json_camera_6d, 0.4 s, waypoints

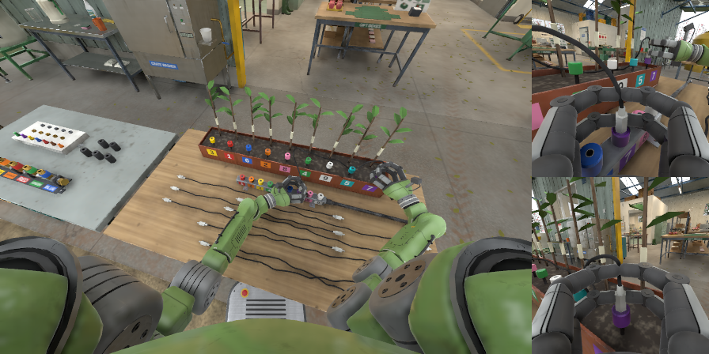R 462 -46 720, -31 -81 50, 95 -24 20, 0, tips 18 -7 132, 18 6 132, -18 11 129, -18 -11 129. L 162 33 755, 89 -38 25, 45 71 -54, 0, tips 19 6 128, 18 -6 128, -18 -10 128, -18 12 129. Base. Head 0 55. Camera 1525, 0 -57 -82
{"right": {"position": [0.462, -0.046, 0.720], "rotation": [0.042, -0.531, -0.846, 0.951, -0.238, 0.196], "gripper": 0.000, "thumb": [0.018, -0.007, 0.132], "index": [0.018, 0.006, 0.132], "middle": [-0.018, 0.011, 0.129], "ring": [-0.018, -0.011, 0.129]}, "left": {"position": [0.162, 0.033, 0.755], "rotation": [-0.029, -0.597, -0.801, 0.454, 0.706, -0.543], "gripper": 0.000, "thumb": [0.019, 0.006, 0.128], "index": [0.018, -0.006, 0.128], "middle": [-0.018, -0.010, 0.128], "ring": [-0.018, 0.012, 0.129]}, "base": [0.000, 0.000, 0.000], "head": [0.001, 0.958]}

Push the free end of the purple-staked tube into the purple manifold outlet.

{"right": {"position": [0.462, -0.044, 0.721], "rotation": [0.038, -0.528, -0.848, 0.951, -0.240, 0.192], "gripper": 0.018, "thumb": [0.018, -0.020, 0.130], "index": [0.018, 0.019, 0.130], "middle": [-0.018, 0.020, 0.130], "ring": [-0.018, -0.019, 0.130]}, "left": {"position": [0.162, 0.034, 0.756], "rotation": [-0.033, -0.596, -0.802, 0.453, 0.707, -0.543], "gripper": 0.018, "thumb": [0.018, 0.020, 0.131], "index": [0.018, -0.020, 0.130], "middle": [-0.018, -0.020, 0.130], "ring": [-0.018, 0.019, 0.130]}, "base": [0.000, 0.000, 0.000], "head": [0.001, 0.959]}
